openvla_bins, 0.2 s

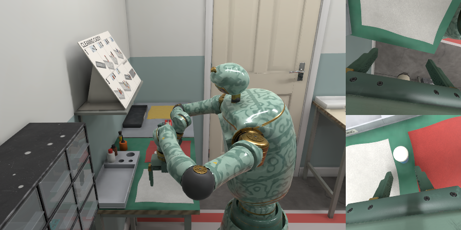R -39 203 1376, -40 83 38, 4 -40 92, 50. L -23 270 1074, 3 92 39, 100 -2 -4, 110. Base. Camera 788, -3 -92 -39

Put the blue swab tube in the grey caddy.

115 134 133 128 128 128 135 128 128 128 128 128 128 255 128 128 128
